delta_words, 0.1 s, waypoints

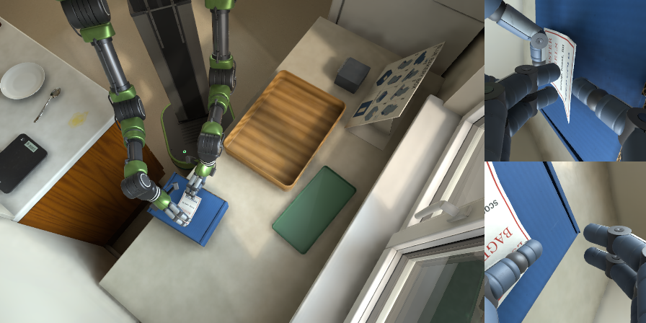R -250 1190 242, 68 52 -51, 26 -83 -50, 36, tips 0 -29 146, 12 24 146, -12 24 146. L -230 1202 344, -45 53 -72, 28 85 45, 10, tips 0 14 145, 12 -13 146, -12 -13 147. Base. Camera 2120, -3 93 37, 100 3 0

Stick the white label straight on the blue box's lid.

R right 9 down 18 away 16 tipaway 0 close 3t500503499i500500500m500500500 L left 1 away 1 tipaway 0 open 1t500500499i500501500m500500500 B500500500
